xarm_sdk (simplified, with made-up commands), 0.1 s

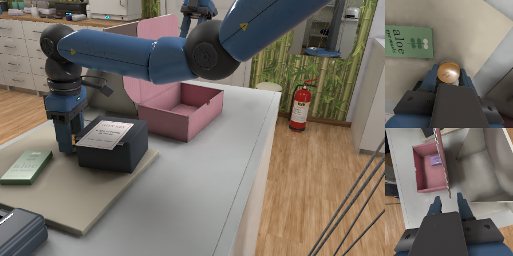R 688 -42 210, -13 52 -85, 97 24 0, 40. L 635 428 34, 4 3 -100, 58 -81 0, 52. Base. Camera 19 720 381, 58 -68 -44, -75 -66 3
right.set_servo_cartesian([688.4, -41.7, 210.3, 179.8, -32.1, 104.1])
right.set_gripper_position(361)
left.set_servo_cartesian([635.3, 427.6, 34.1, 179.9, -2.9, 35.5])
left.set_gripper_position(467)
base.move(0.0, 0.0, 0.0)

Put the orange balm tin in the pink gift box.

right.set_servo_cartesian([688.4, -41.9, 210.3, 179.7, -32.1, 104.1])
left.set_servo_cartesian([634.7, 427.9, 45.9, 179.9, -2.9, 35.5])
left.set_gripper_position(362)
base.move(0.1, 0.1, 0.0)
